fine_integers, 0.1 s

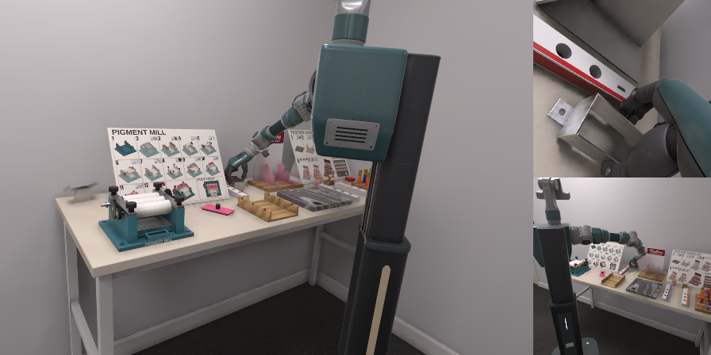R 407 -660 834, 9 -19 -98, 84 54 -3, 45, tips 15 17 124, 24 76 125, 6 77 125, -10 41 57, -22 41 51. Base. Camera 128 768 1213, 9 -97 -24, -99 -12 9
40674,-66027,83421,14224,25990,-1844,4477,1506,1666,12416,2355,7634,12531,593,7652,12494,-977,4080,5733,-2159,4082,5143,0,0,0

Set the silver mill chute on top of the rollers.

40600,-66095,85371,14223,25981,-1839,3018,1627,3659,12005,2270,6507,12332,554,6616,12213,-986,4099,5714,-2124,4086,5123,-2,-3,0
